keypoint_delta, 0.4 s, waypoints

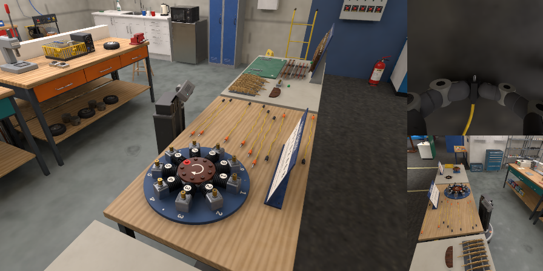R 587 1639 1602, -2 100 3, -75 -3 66, 11, tips 0 -20 157, 30 116 164, 0 14 160, -30 114 166. Base. Camera 1644, 0 56 83, 100 0 0

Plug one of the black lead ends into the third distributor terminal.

R490473483488500502504501488t500503499i500498501m500495498r500501499 B500500500
